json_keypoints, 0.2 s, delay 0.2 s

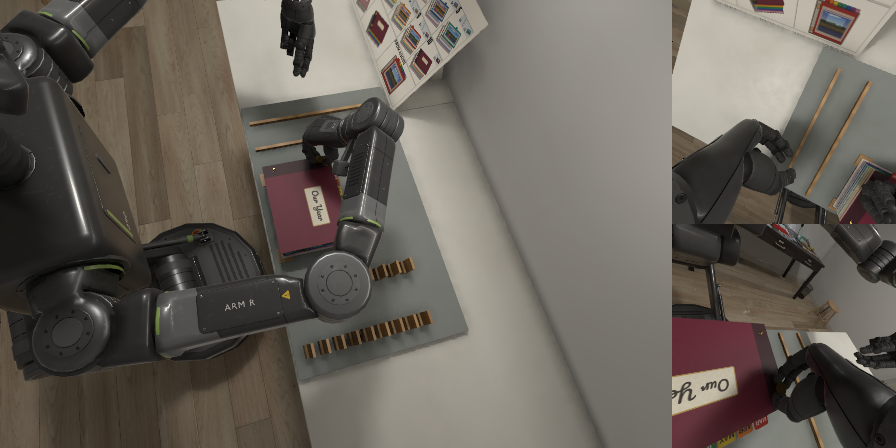R 487 5 881, 0 -2 -100, -58 81 -2, 11, tips 15 31 124, 24 57 125, 6 57 125, -10 40 63, -21 40 57. L 519 200 947, -44 -59 -67, -42 -53 74, 15, tips 15 -32 125, 24 -62 126, 6 -62 126, -10 -41 66, -21 -40 59. Base. Camera 292 -347 1592, 22 25 -94, 90 -42 9
{"right": {"points": [486.8, 6.8, 1001.1, 496.3, -7.8, 881.4, 478.4, 17.3, 880.9], "thumb": [14.7, 31.4, 123.7], "index": [23.8, 57.0, 124.8], "middle": [6.4, 57.3, 125.3], "ring": [-9.8, 40.4, 63.2], "little": [-21.4, 39.5, 56.8]}, "left": {"points": [572.9, 271.2, 1028.1, 512.2, 191.1, 960.2, 526.8, 209.4, 934.4], "thumb": [14.7, -32.0, 124.8], "index": [23.9, -62.1, 125.6], "middle": [6.4, -61.7, 125.8], "ring": [-9.9, -40.6, 65.6], "little": [-21.0, -39.5, 59.1]}, "base": [0.0, 0.0, 0.000]}

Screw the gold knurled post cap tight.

{"right": {"points": [487.0, 5.5, 1002.2, 484.8, -5.8, 882.3, 488.4, 13.9, 882.1], "thumb": [16.6, 44.4, 120.0], "index": [22.8, 50.6, 122.3], "middle": [5.4, 48.8, 121.5], "ring": [-9.7, 40.3, 58.4], "little": [-20.8, 39.5, 53.4]}, "left": {"points": [572.8, 271.3, 1028.2, 512.2, 191.5, 960.1, 526.7, 209.6, 934.6], "thumb": [14.7, -32.1, 124.8], "index": [23.8, -61.4, 126.0], "middle": [6.4, -61.5, 125.6], "ring": [-9.9, -40.6, 65.1], "little": [-21.5, -39.5, 58.5]}}
